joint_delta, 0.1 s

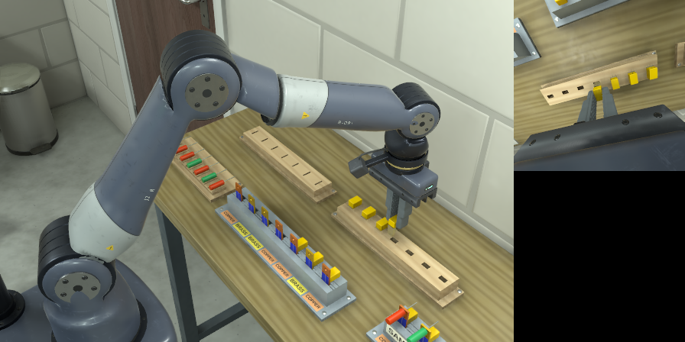R joints 25 43 63 0 74 -20, 551 -230 83, 1 0 -100, 8 100 0, 14. Torso joints 463. Base. Camera -112 -703 827, 47 62 -62, 77 -63 -4

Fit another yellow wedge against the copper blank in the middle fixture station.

R489454562500484510486 B500500500
